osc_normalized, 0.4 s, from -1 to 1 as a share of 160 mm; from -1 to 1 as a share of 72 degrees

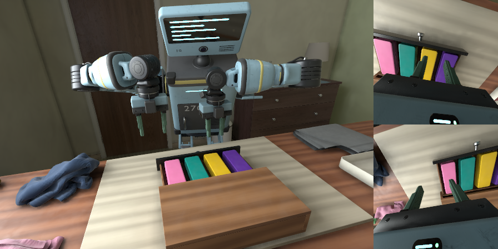R 466 -202 1011, 0 0 -100, -21 98 0, 65. L 398 20 958, 0 0 -100, -19 98 1, 41. Base. Camera 1052 -84 1277, -92 -1 -39, 1 100 -5

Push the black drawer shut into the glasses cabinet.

[-0.061, -0.088, 0.148, -0.004, 0.004, 0.000, -0.18, -0.138, -0.338, -0.201, -0.004, 0.000, 0.007, 0.26, 0.000, 0.000, 0.000]
